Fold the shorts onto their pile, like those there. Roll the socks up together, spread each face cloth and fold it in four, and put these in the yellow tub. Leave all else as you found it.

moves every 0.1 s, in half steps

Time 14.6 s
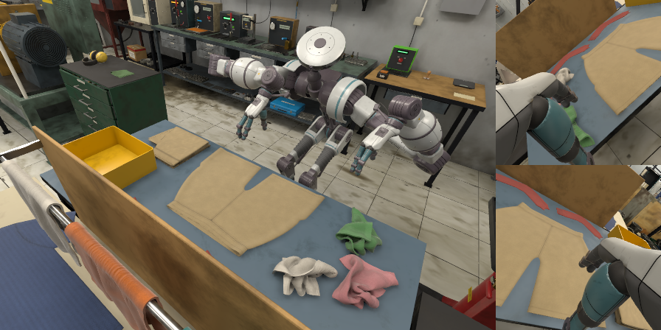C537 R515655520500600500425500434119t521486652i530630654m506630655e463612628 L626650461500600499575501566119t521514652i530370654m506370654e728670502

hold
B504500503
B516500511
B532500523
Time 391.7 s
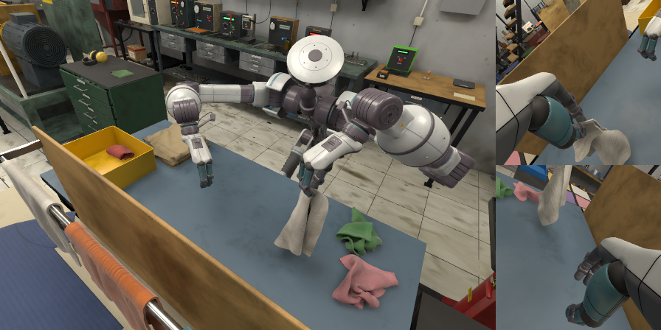C537 R467660438501600499540499408050t521523653i530593655m506593655e428632570 L550615383500600500589500545000t523450652i531430655m506434653e667619418

R464494534497500500500e492498545 L437464530500516500500e446478489
R465492533494500497500 L432466535500518500500e443476489
R468494533494500497500 L428470539500518500500e438478489
R471496530494500497500 L427476540499518501500e439482491
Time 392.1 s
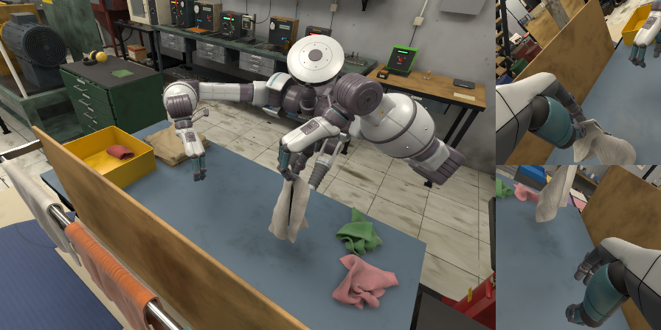C537 R459659446502600496539495408050t521523653i530593655m506593655e427632579 L535607391500600500595500533000t523450652i531430655m506434653e655614416

R476496524494500497500 L431484536499516501500e441484492
R485496519494500497500 L442488530500514500500e452490495
R490498513496500499500 L458492523501510501500e462490496
R494500509 L473496516501506501500
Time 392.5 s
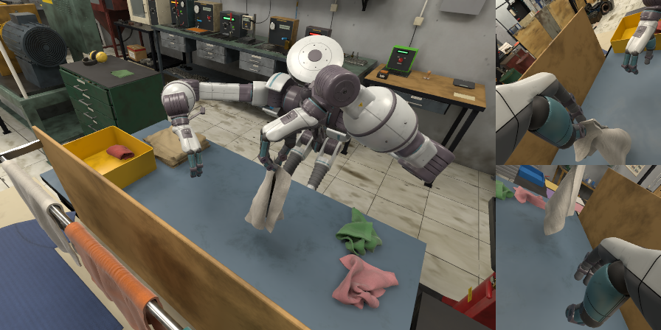C537 R456659449503600492539491408050t521523653i530593655m506593655e426634585 L524605396500600500597500524000t523450652i531430655m506434653e645611415

R497500503499500499500
hold
R499500499
hold
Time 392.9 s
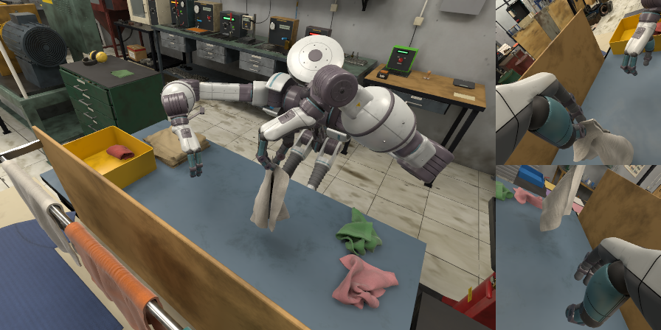C537 R456659449504600492539491409050t521523653i530593655m506593655e426634586 L523605397500600500597500524000t523450652i530430655m506434653e644611415

hold
hold
hold
hold
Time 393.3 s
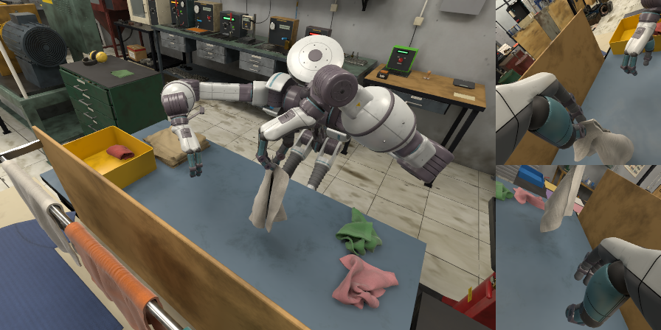C537 R456659449504600492539491409050t521523653i530593655m506593655e426634586 L523605397500600500597500524000t523450652i530430655m506434653e644611415

hold
hold
hold
hold
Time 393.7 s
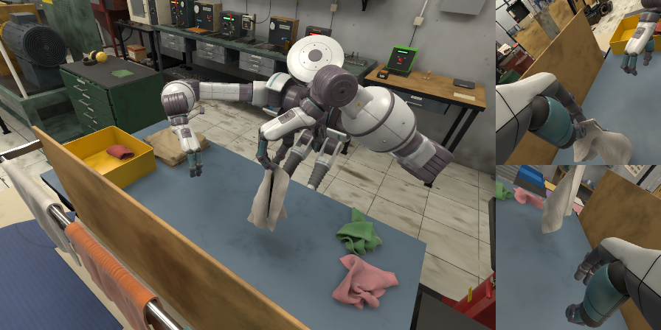C537 R456659449504600492539491409050t521523653i530593655m506593655e426634586 L523605397500600500597500524000t523450652i530430655m506434653e644611415

hold
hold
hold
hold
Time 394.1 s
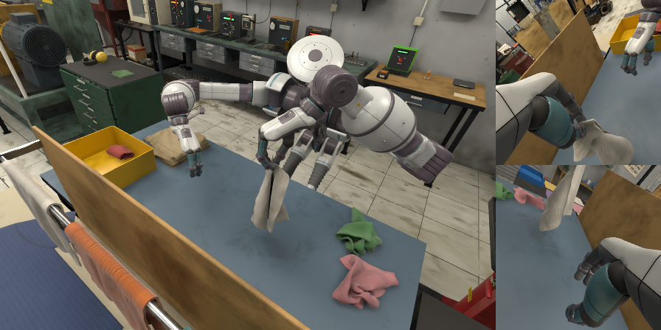C537 R456659449504600492539491409050t521523653i530593655m506593655e426634586 L523605397500600500597500524000t523450652i530430655m506434653e644611415

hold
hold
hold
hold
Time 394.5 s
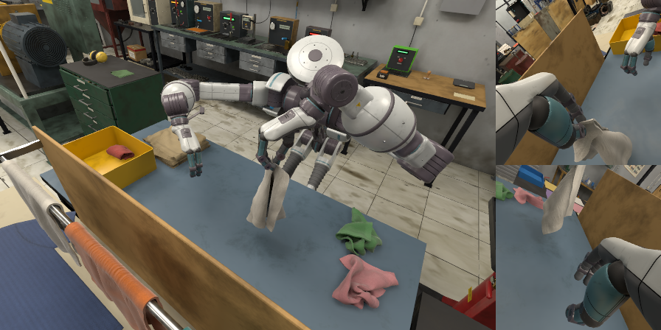C537 R456659449504600492539491409050t521523653i530593655m506593655e426634586 L523605397500600500597500524000t523450652i530430655m506434653e644611415

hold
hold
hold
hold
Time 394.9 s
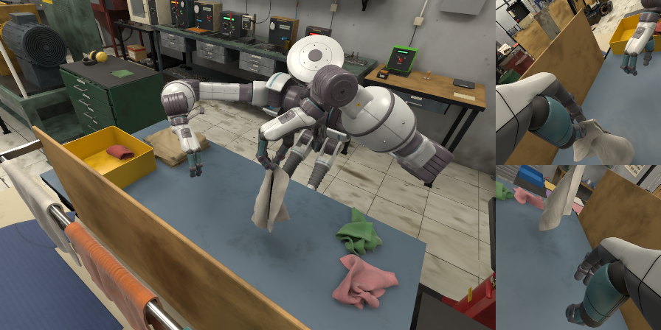C537 R456659449504600492539491409050t521523653i530593655m506593655e426634586 L523605397500600500597500524000t523450652i530430655m506434653e644611415

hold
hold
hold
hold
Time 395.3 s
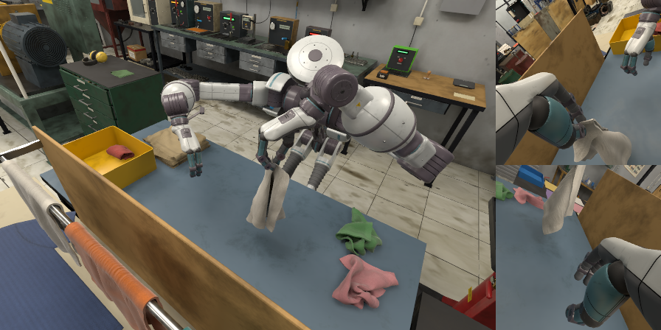C537 R456659449504600492539491409050t521523653i530593655m506593655e426634586 L523605397500600500597500524000t523450652i530430655m506434653e644611415

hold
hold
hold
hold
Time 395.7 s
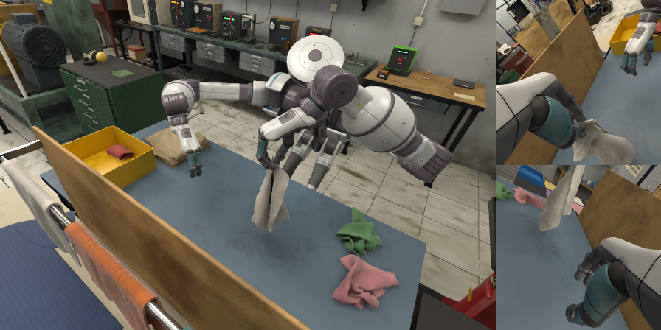C537 R456659449504600492539491409050t521523653i530593655m506593655e426634586 L523605397500600500597500524000t523450652i530430655m506434653e644611415

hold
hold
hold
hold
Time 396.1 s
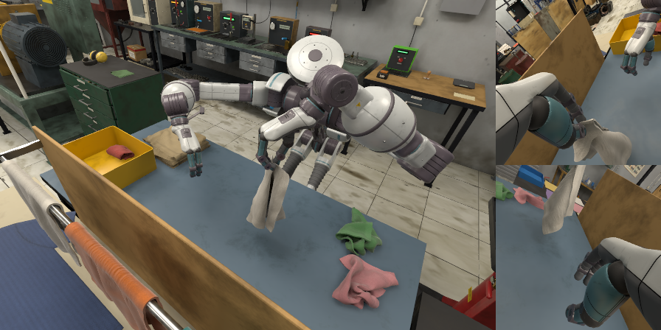C537 R456659449504600492539491409050t521523653i530593655m506593655e426634586 L523605397500600500597500524000t523450652i530430655m506434653e644611415

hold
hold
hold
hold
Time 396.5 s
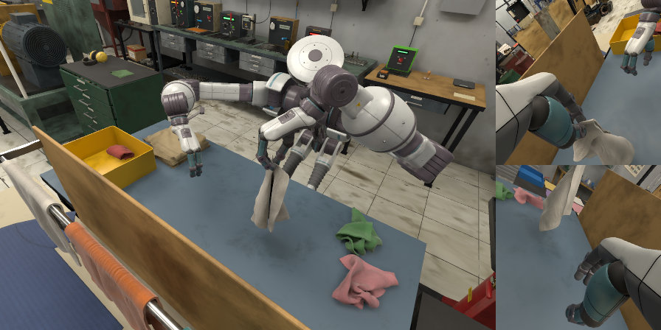C537 R456659449504600492539491409050t521523653i530593655m506593655e426634586 L523605397500600500597500524000t523450652i530430655m506434653e644611415

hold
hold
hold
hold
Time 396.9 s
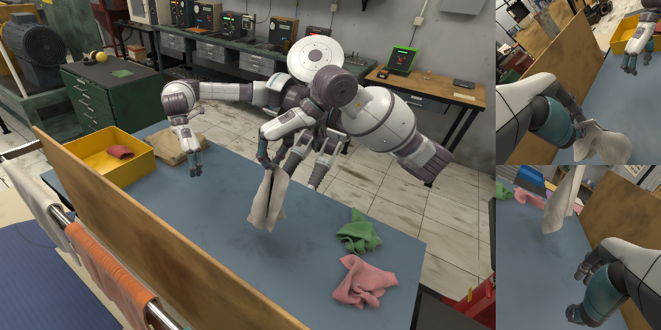C537 R456659449504600492539491409050t521523653i530593655m506593655e426634586 L523605397500600500597500524000t523450652i530430655m506434653e644611415

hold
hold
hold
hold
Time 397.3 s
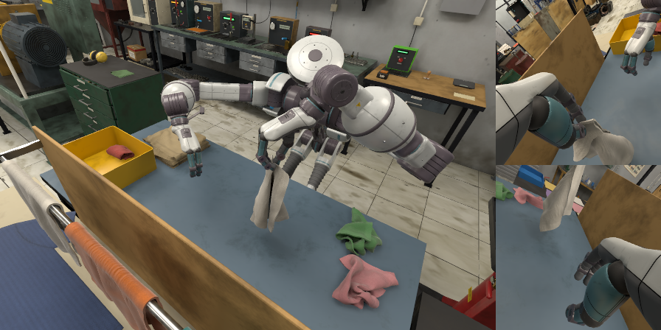C537 R456659449504600492539491409050t521523653i530593655m506593655e426634586 L523605397500600500597500524000t523450652i530430654m506434653e644611415

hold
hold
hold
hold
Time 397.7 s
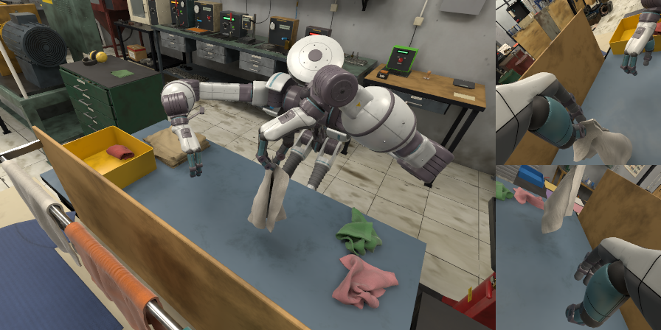C537 R456659449504600492539491409050t521523653i530593655m506593655e426634586 L523605397500600500597500524000t523450652i530430654m506434653e644611415

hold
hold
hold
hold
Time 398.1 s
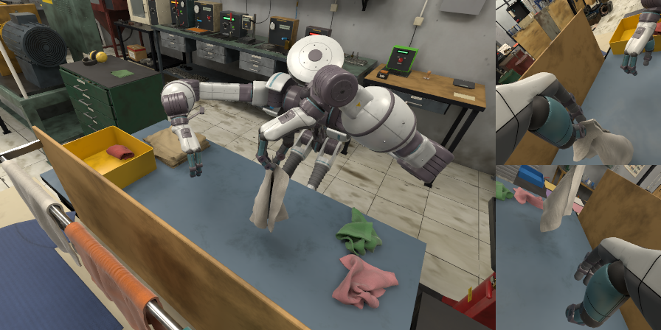C537 R456659449504600492539491409050t521523653i530593655m506593655e426634586 L523605397500600500597500524000t523450652i530430654m506434653e644611415

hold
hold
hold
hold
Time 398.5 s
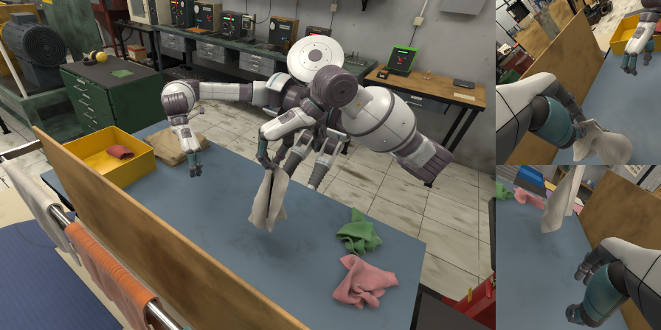C537 R456659449504600492539491409050t521523653i530593655m506593655e426634586 L523605397500600500597500524000t523450652i530430654m506434653e644611415

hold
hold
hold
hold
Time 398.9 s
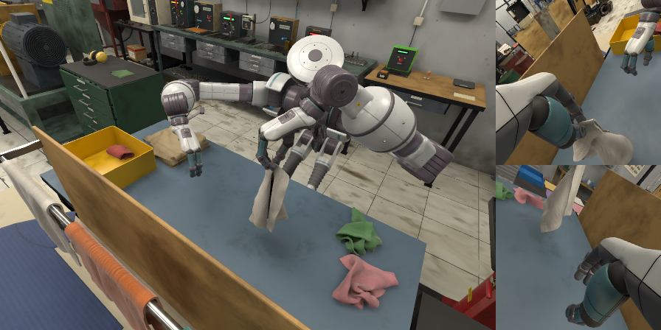C537 R456659449504600492539491409050t521523653i530593655m506593655e426634586 L523605397500600500597500524000t523450652i530430654m506434653e644611415

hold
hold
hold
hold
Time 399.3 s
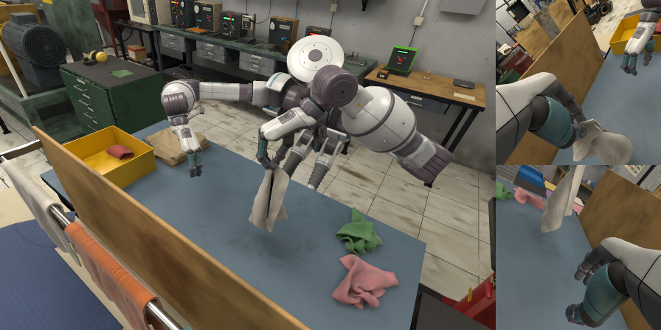C537 R456659449504600492539491409050t521523653i530593655m506593655e426634586 L523605397500600500597500524000t523450652i530430654m506434653e644611415

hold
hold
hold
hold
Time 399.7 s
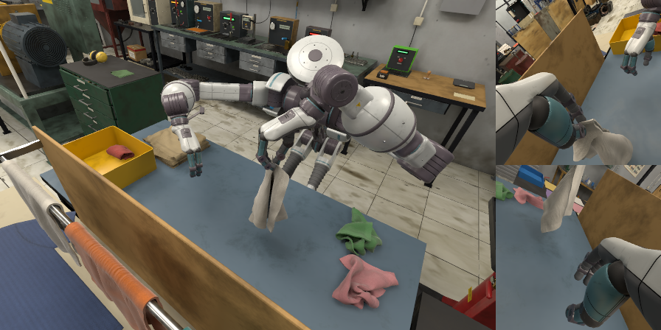C537 R456659449504600492539491409050t521523653i530593655m506593655e426634586 L523605397500600500597500524000t523450652i530430654m506434653e644611415

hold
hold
L496500527
L491500558
